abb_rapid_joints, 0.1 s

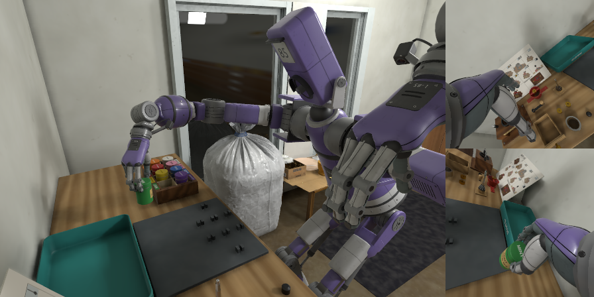R joints 131 29 -87 56 110 -67 -33, 682 -114 155, 1 0 -100, 53 85 0, 43, tips 15 17 124, 24 75 125, 6 75 125, -10 41 58. L joints 126 72 -30 92 80 -116 13, 436 442 359, 0 0 -100, -100 0 0, 96, tips 15 12 123, 21 -106 124, 4 -106 125, -13 -107 122. Torso joints 307. Base. Camera 700 628 528, -34 -87 -36, -93 37 -3
T_ROB_R: MoveAbsJ [130.7,28.6,-86.7,55.9,110.4,-66.6,-33.3], vmax, fine, tool0;
T_ROB_R: g_MoveTo 42.9;
T_ROB_R: Set_thumb [14.9,17.1,124.3];
T_ROB_R: Set_index [24.1,75.3,125.4];
T_ROB_R: Set_middle [6.3,74.9,125.1];
T_ROB_R: Set_ring [-10.0,41.4,58.5];
T_ROB_L: MoveAbsJ [125.9,72.3,-30.4,92.4,79.9,-115.6,12.5], vmax, fine, tool0;
T_ROB_L: g_MoveTo 96.0;
T_ROB_L: Set_thumb [15.0,12.0,123.1];
T_ROB_L: Set_index [21.1,-105.7,124.2];
T_ROB_L: Set_middle [4.0,-106.2,125.3];
T_ROB_L: Set_ring [-12.5,-106.9,121.5];
Set_torso [306.7];
Set_base [0.0,0.0,0.0];

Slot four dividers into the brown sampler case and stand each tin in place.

T_ROB_R: MoveAbsJ [131.6,38.3,-86.9,66.9,109.6,-66.6,-29.7], vmax, fine, tool0;
T_ROB_R: g_MoveTo 28.3;
T_ROB_R: Set_thumb [16.0,35.1,120.5];
T_ROB_R: Set_index [22.9,65.6,123.6];
T_ROB_R: Set_middle [6.2,65.6,122.5];
T_ROB_R: Set_ring [-9.9,42.3,56.7];
T_ROB_L: MoveAbsJ [125.9,72.3,-30.4,92.4,79.9,-115.7,12.5], vmax, fine, tool0;
Set_base [-0.1,-0.1,0.0];
